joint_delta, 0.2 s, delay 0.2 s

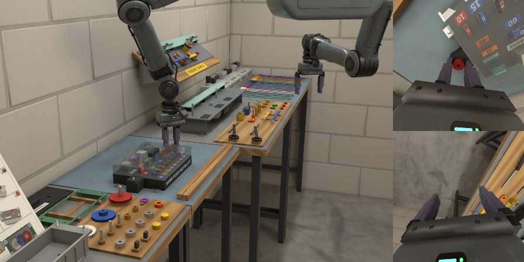R joints 13 0 -4 88 3 -100 2, 504 -218 175, 0 0 -100, 0 100 0, 94. L joints 31 71 -87 98 -38 -22 118, 257 426 57, 0 -1 -100, -22 98 -1, 30. Torso joints 680. Base. Camera -1393 677 610, 94 -20 -29, -21 -98 0

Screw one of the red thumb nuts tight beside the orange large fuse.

L465499544499493494771470 B500500500
